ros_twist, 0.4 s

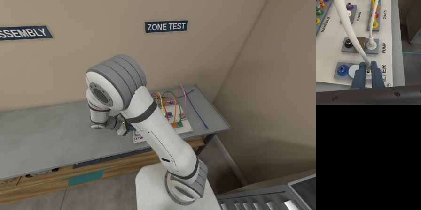R 388 190 89, 12 -69 -71, -99 -16 0, 10. Base. Head -13 46. Camera 2 132 675, 68 -16 -72, -22 -97 0

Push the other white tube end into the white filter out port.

twist: {linear: {x: 0.003, y: 0.002, z: -0.008}, angular: {x: 0.00, y: 0.00, z: 0.00}}
gripper: {position: 0.000}
cmd_vel: {linear: {x: 0.000, y: 0.000}, angular: {z: 0.000}}
head: {pan: 0.00, tilt: 0.00}
